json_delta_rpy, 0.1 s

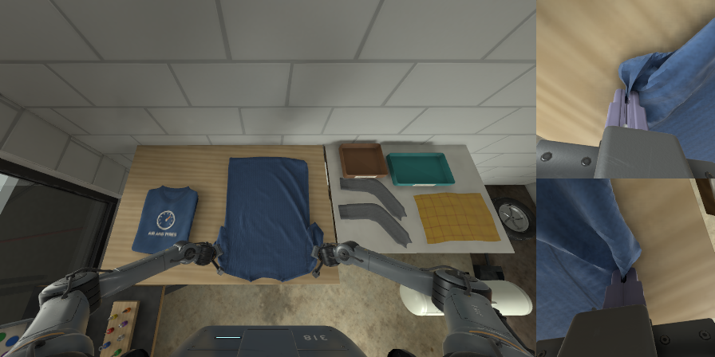R 196 -248 17, 0 0 -100, -38 -93 0, 4. L 199 257 20, 0 0 -100, 50 -87 0, 4. Base. Head 0 69. Camera 216 0 1014, 36 0 -93, 0 -100 0

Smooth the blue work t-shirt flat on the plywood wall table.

{"right": {"position": {"x": -0.1, "y": 0.4, "z": 0.1}, "grip": 0.00}, "left": {"position": {"x": 0.2, "y": -0.4, "z": 0.2}, "grip": 0.00}}
